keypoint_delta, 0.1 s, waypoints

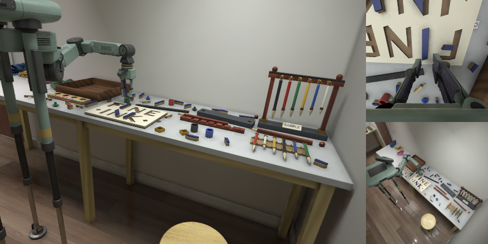R -302 350 1311, 0 100 0, -94 0 34, 27. Base. Camera 1243, 3 36 93, 100 -8 0

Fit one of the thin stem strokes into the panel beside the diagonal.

R504491530504500496497500504 B500500500
